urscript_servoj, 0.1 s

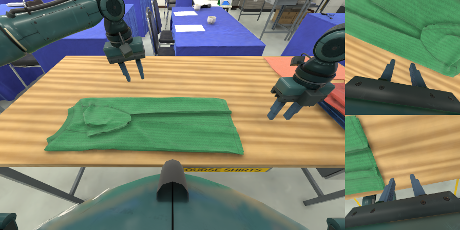R joints 93 72 -85 115 94 -98 43, 393 -330 908, -2 -1 -100, 1 -100 1, 40. L joints 98 31 -87 81 95 -91 -120, 545 134 947, 8 -9 -99, -16 98 -11, 39. Torso joints 299. Base. Head 0 48. Camera 108 0 1225, 67 0 -74, 0 -100 0
servoj([1.6164, 1.2500, -1.4839, 1.9994, 1.6446, -1.7079, 0.7468]) # right
rq_move(161) # right
servoj([1.7018, 0.5388, -1.5169, 1.4122, 1.6621, -1.5833, -2.0969]) # left
rq_move(164) # left
set_torso([0.299])
set_base([0.000, 0.000, 0.0000])
set_head([0.0004, 0.8388])

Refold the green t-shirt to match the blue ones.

set_base([0.007, -0.031, 0.0005])
